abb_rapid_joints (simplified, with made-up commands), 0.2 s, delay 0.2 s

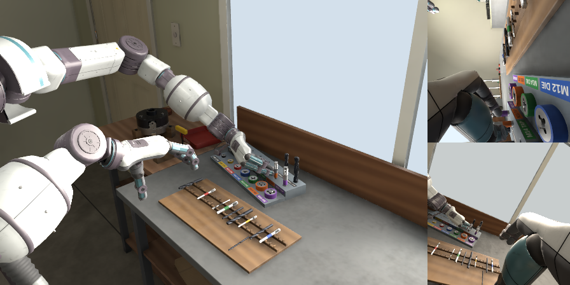R joints 93 34 -73 126 -134 52 -134, 578 162 282, 12 38 -92, 58 72 37, 119, tips 21 -14 152, 30 130 154, 6 130 154. L joints 71 85 -83 87 35 28 -20, 697 632 72, 85 18 -49, -30 93 -19, 8, tips 21 -38 153, 24 -78 155, 9 -54 90. Torso joints 476. Base. Camera 1068 -556 790, -40 81 -44, 91 42 -5
T_ROB_R: MoveAbsJ [92.5,33.6,-73.4,126.0,-133.8,52.5,-134.1], v10, fine, tool0;
T_ROB_R: g_MoveTo 119.0;
T_ROB_R: Set_thumb [21.3,-13.6,151.9];
T_ROB_R: Set_index [29.9,129.6,153.6];
T_ROB_R: Set_middle [5.7,130.1,154.5];
T_ROB_L: MoveAbsJ [71.0,85.2,-82.9,87.1,34.7,28.5,-19.6], v10, fine, tool0;
T_ROB_L: g_MoveTo 7.7;
T_ROB_L: Set_thumb [21.2,-37.8,153.2];
T_ROB_L: Set_index [23.7,-77.9,154.9];
T_ROB_L: Set_middle [8.6,-53.8,90.2];
Set_torso [476.3];
Set_base [0.0,0.0,0.0];

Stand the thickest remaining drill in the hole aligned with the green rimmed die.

T_ROB_R: MoveAbsJ [92.6,33.6,-73.5,125.9,-133.7,52.4,-134.2], v10, fine, tool0;
T_ROB_R: Set_thumb [21.2,-13.5,151.9];
T_ROB_R: Set_index [30.0,129.5,153.6];
T_ROB_R: Set_middle [5.7,130.2,154.5];
T_ROB_L: MoveAbsJ [72.4,82.8,-84.1,78.6,19.8,53.8,2.6], v200, fine, tool0;
T_ROB_L: g_MoveTo 0.4;
T_ROB_L: Set_thumb [21.7,-45.5,151.4];
T_ROB_L: Set_index [24.3,-70.9,153.1];
T_ROB_L: Set_middle [8.5,-54.3,90.9];
Set_base [0.0,-0.2,0.0];
